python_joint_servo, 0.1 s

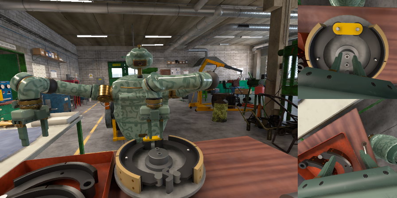R joints 139 66 -120 97 -113 111 -91, 510 -413 153, -1 -1 -100, -99 14 1, 74. L joints 117 21 -95 95 -113 108 33, 513 58 135, -1 1 -100, 10 100 1, 32. Torso joints 204. Base. Camera 1040 13 358, -99 4 -14, 5 100 -4
right.servo_j([2.427, 1.156, -2.096, 1.690, -1.970, 1.933, -1.583])
right.gripper.move(0.074)
left.servo_j([2.044, 0.363, -1.651, 1.664, -1.972, 1.892, 0.584])
left.gripper.move(0.032)
torso.move(0.204)
base.move(0.000, 0.000, 0.000)

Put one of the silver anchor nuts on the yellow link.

right.servo_j([2.427, 1.156, -2.096, 1.689, -1.970, 1.933, -1.584])
left.servo_j([2.021, 0.342, -1.638, 1.569, -2.015, 1.925, 0.899])
